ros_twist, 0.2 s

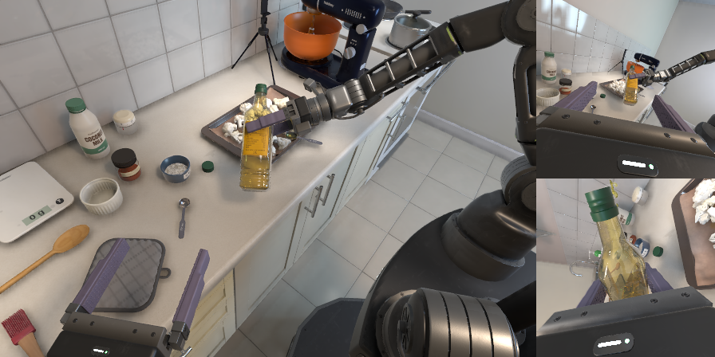R 602 55 165, 52 78 -35, 25 -53 -81, 65. L 400 417 263, 59 -80 -7, -80 -59 10, 110. Camera 171 466 653, 45 -50 -74, -69 -72 7

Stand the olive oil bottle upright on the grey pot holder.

right_twist: {linear: {x: -0.001, y: 0.215, z: 0.017}, angular: {x: -0.22, y: -0.28, z: 0.16}}
right_gripper: {position: 0.060}
left_twist: {linear: {x: 0.000, y: 0.000, z: 0.000}, angular: {x: 0.00, y: 0.00, z: 0.00}}
left_gripper: {position: 0.110}
